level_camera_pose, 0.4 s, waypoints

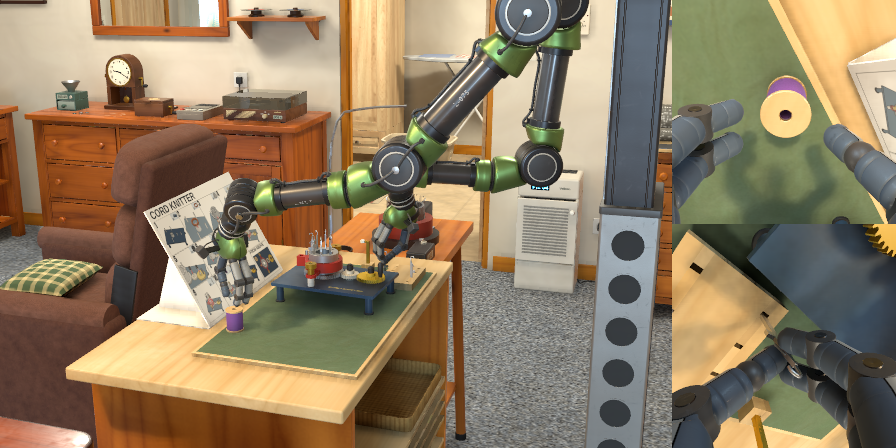R 112 711 2157, -35 94 2, -83 -30 -47, 0, tips 0 -7 145, 12 5 147, -12 4 145. L -237 701 1880, 2 100 -3, -58 3 82, 52, tips 0 35 146, 12 -34 147, -12 -34 147. Base. Camera 795, 0 28 96, 100 1 0
R528678789465594502417470453000t500500500i500500500m500500500 L441675720502600497442503582052t500500500i500500500m500500500 B500500500

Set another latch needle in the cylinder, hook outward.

R523661788459591495431465436000t500503498i500495498m500499500
